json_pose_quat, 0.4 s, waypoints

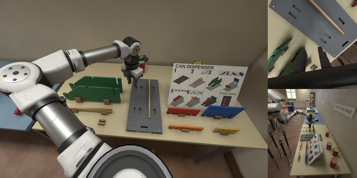R 696 -37 204, 1 -1 -100, -74 -68 0, 30. Base. Head -5 48. Camera 249 -7 655, 67 -6 -74, -9 -100 0
{"arm": {"position": [0.696, -0.037, 0.204], "rotation": [0.001, 0.915, -0.403, 0.005], "gripper": 0.030}, "base": [0.000, 0.000, 0.000], "head": [-0.089, 0.838]}

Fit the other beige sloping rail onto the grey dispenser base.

{"arm": {"position": [0.676, 0.113, 0.186], "rotation": [0.001, 0.825, -0.565, 0.004]}, "head": [-0.090, 0.838]}
